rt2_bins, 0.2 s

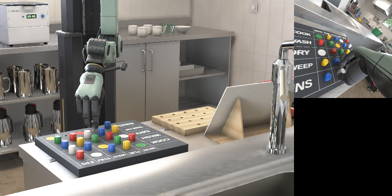R 450 -279 33, 0 0 -100, 70 -71 0, 12, tips 19 39 148, 31 70 150, 8 71 149, -13 52 67. Camera 1855 -1032 511, -80 55 -24, 57 82 1

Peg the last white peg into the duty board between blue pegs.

0 128 128 126 128 128 128 255 128 128 128 128 128 128 128 128 128 128 128 128
